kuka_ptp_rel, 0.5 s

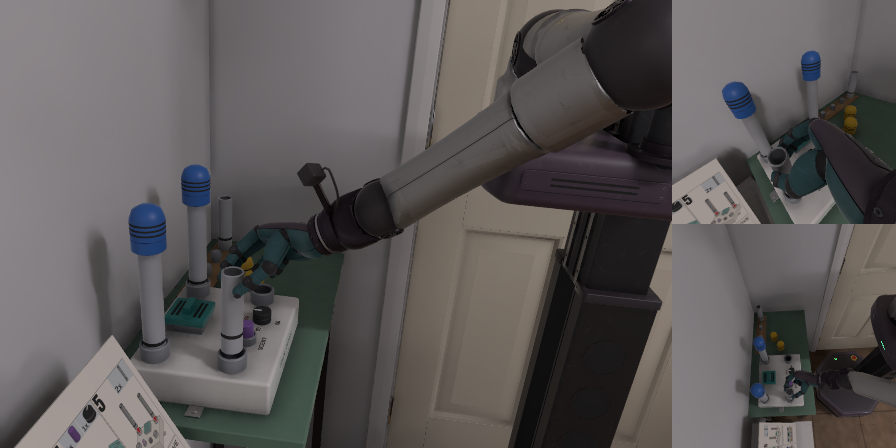R joints -87 86 -44 120 30 -26 125, 480 193 203, 58 45 -68, 61 -79 -1, 24, tips 14 26 124, 24 64 126, 6 66 125, -10 42 56, -22 42 51. Torso joints 841. Base. Camera 295 868 584, 7 -92 -38, -99 -10 8

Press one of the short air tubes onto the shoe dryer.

PTP_REL {A1 0.35, A2 3.87, A3 1.54, A4 -2.73, A5 2.89, A6 -0.39, A7 -0.05}
GRIP(9.2)
SET_thumb({thumb_x 1.5, thumb_y 1.2, thumb_z -1.3})
